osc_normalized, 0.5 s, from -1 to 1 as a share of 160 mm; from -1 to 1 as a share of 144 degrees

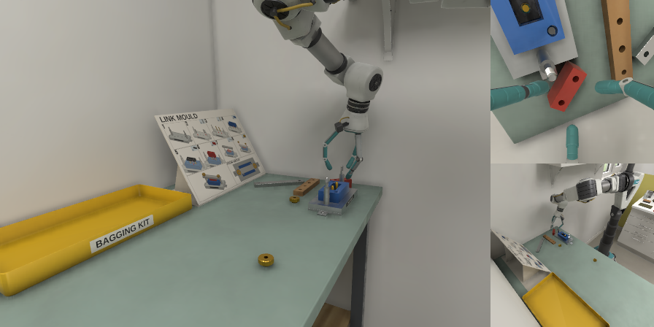R -219 -636 69, -16 -29 -95, -48 -82 33, 62, tips 0 -38 199, 32 19 199, -32 19 199. Base. Camera 626 -147 309, -64 -73 -22, -75 66 -4

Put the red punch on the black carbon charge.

[-0.026, -0.055, -0.173, 0.091, -0.053, 0.003, 0.40, 0.000, 0.029, -0.003, -0.025, -0.013, 0.000, 0.027, -0.019, 0.000, 0.000, 0.000, 0.000]
